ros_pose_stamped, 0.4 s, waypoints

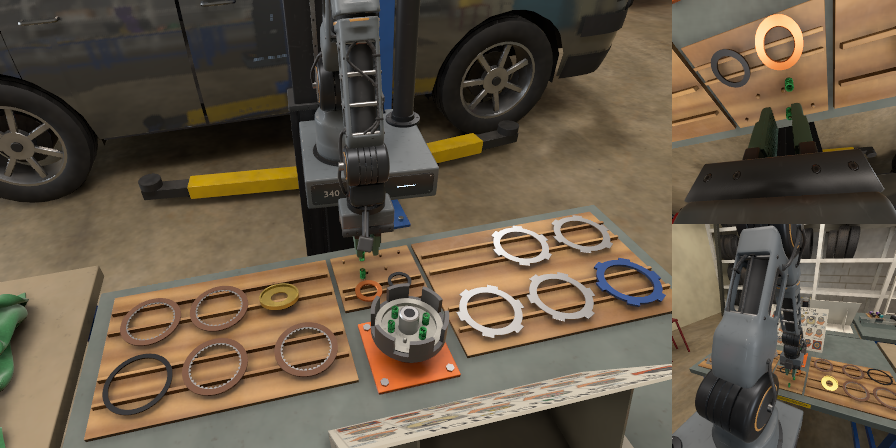R 360 1 67, 1 0 -100, 1 -100 0, 21. Base. Camera 1009 -102 673, -77 5 -64, 11 99 -5
pose: {position: {x: 0.3596, y: 0.0008, z: 0.0675}, orientation: {x: 1.000, y: 0.007, z: 0.003, w: 0.001}}
gripper: {position: 0.0205}
base: {forward: 0.0000, left: 0.0000, turn_left: 0.000}

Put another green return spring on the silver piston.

pose: {position: {x: 0.3358, y: -0.0032, z: 0.0434}, orientation: {x: 1.000, y: -0.020, z: 0.002, w: 0.000}}
